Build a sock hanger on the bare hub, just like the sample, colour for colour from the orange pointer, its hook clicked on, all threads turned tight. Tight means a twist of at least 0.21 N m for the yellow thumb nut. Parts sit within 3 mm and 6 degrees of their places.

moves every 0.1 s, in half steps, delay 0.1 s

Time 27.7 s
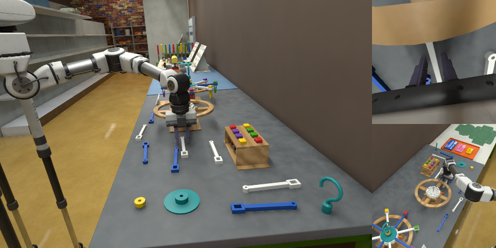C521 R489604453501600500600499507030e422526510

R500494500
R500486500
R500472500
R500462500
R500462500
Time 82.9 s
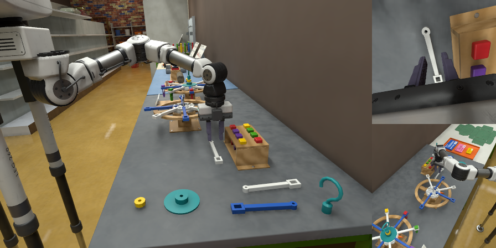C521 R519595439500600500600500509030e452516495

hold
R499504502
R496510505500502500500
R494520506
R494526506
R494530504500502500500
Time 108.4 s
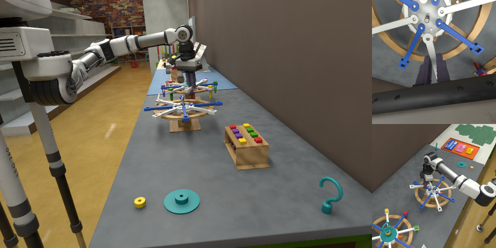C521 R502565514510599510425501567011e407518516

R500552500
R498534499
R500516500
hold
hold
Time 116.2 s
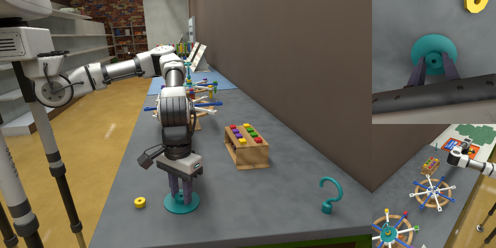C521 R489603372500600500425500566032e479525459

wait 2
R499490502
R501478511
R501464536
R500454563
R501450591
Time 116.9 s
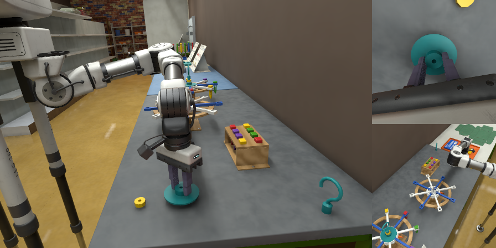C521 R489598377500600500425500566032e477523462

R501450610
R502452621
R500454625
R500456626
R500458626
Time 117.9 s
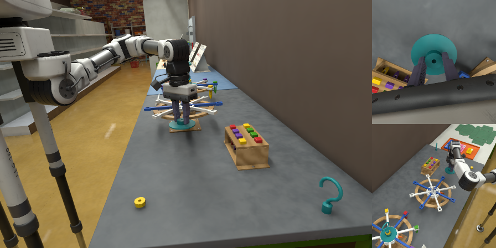C521 R490575439500600499425500566032e434514507

R500468626501500503500
R500468626
R500468626
R499470628500500500500
R498476626
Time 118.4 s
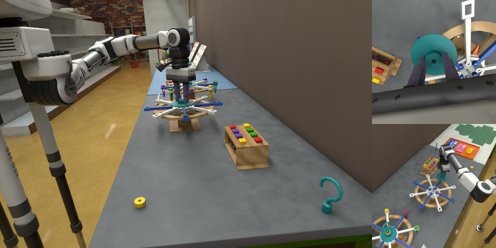C521 R491566473499600499425500566032e413515515

R500488620
R499500609
R500508582
R500508551
R501506523502500501500
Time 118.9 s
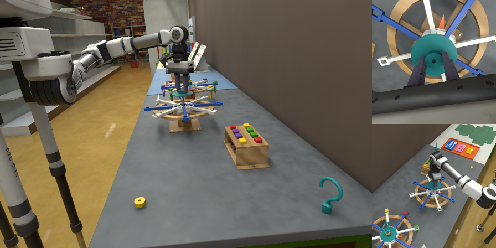C521 R491565500499600499425500567032e404518517

hold
hold
hold
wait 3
R501500498503498499500
R501502498503498497500
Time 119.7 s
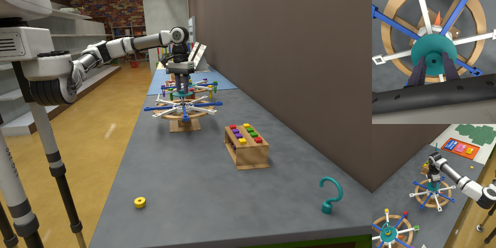C521 R491565502499600499425500566032e403519517

hold
R500504500
R500506500
R500510500
R500510500
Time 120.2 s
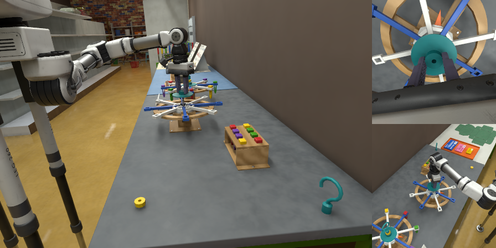C521 R491566501501600501425500566032e403519517

R500510500
R500512500
R500512500
R500512500
R500510500
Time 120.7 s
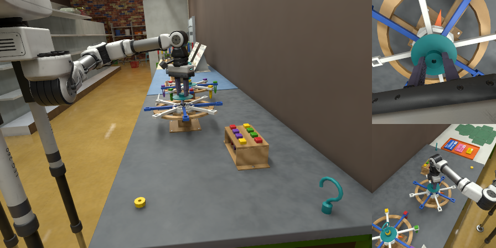C521 R491569501501600501425500566032e403520518

R500512500
R500512500
R500510500
R500510500
R500510500
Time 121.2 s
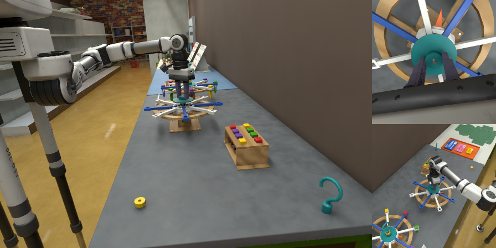C521 R491572501501600501425500566032e402522518

R500512500
R500512500
R500512500
R500510500
R500510500
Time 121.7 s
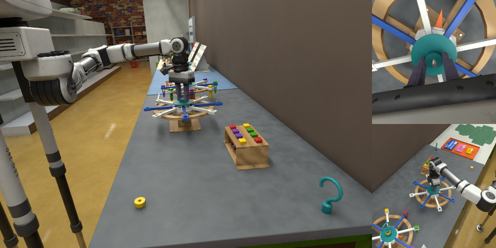C521 R491575501501600501425500566032e402523518

R500510500
R500510500
R500508500
hold
R500504500
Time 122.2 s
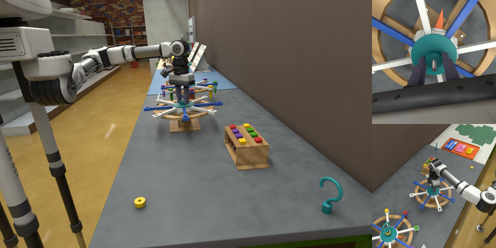C521 R491577501501600501425500566032e402524518

hold
hold
R500500500500500500500
hold
hold
hold
R500500500500500500512
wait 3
R500496500
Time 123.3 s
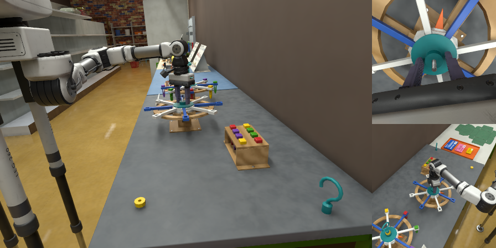C521 R491578501501600500425501566044e402525518

R500488500
R500474500502500501500
R498452499
R498432493500498500500
R497422484500492500500
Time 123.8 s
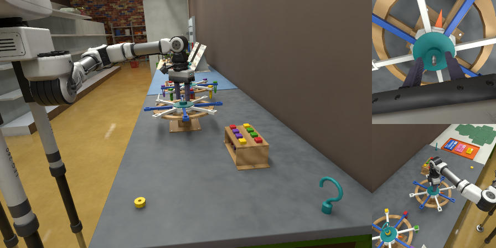C521 R491572501501600501425500566044e402521518

R491430463500480500500
R486454430500462500500
R482482403500446500500
R479506385500436500500
R476520378498430499500
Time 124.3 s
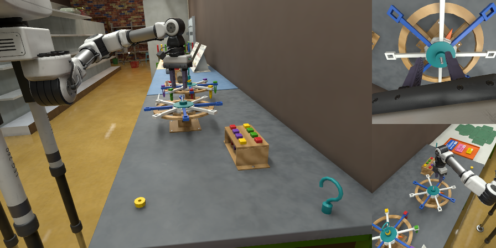C521 R488558488501600502410500544044e403511515

R474530375498428499500e526484492
R474534375498430499500e540494492
R476534376498430499500e555508493
R477534374498430499500e567506489
R481536375496430499500e582512481
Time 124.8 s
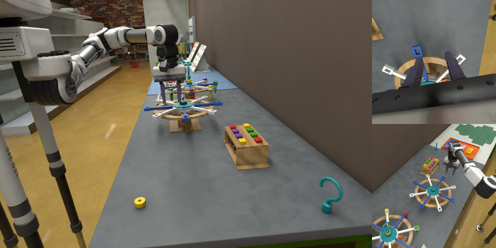C521 R481565455500600502402500482044e412507512

R485538375496430499500e592506472
R489542374498430499500e608516462
R491542375498430499500e614514450
R489542376498432499500e608496435
R480540377498432499500e606506430
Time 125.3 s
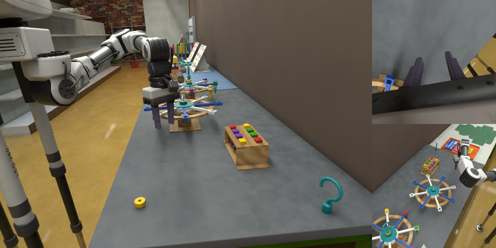C521 R476575423499600501432500427044e437509503

R472540377499432497500e605514419
R465540379497432497500e596506410
R462542382498432499500e586488394
R461540384498432499500e582502388
R466540387498434499500e577532389
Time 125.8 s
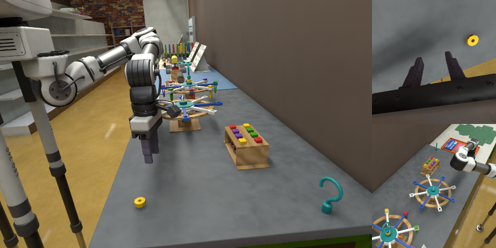C521 R468586391499600500486500401044e464509479

R474536403498442499500e561536400
R484528429498458499500
R491516457498474499500
R496506480
hold
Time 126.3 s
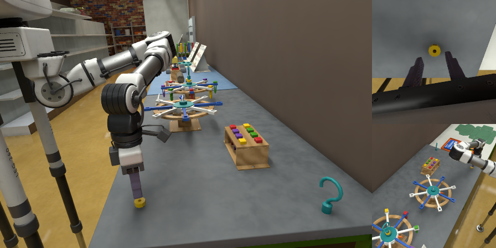C521 R462594370500600500530500405044e477514456

R500500500
hold
R501504503
R503510503
R504522506500502500500
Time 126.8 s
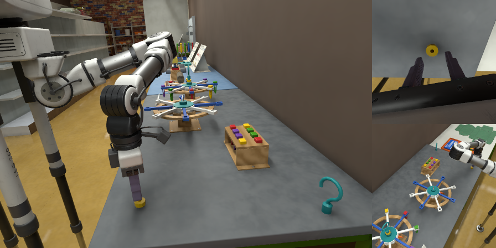C521 R462595369500600500531500405044e477514455

R506536506501504498500
R506542506501504498500
R501534503
R500520500
R500508500
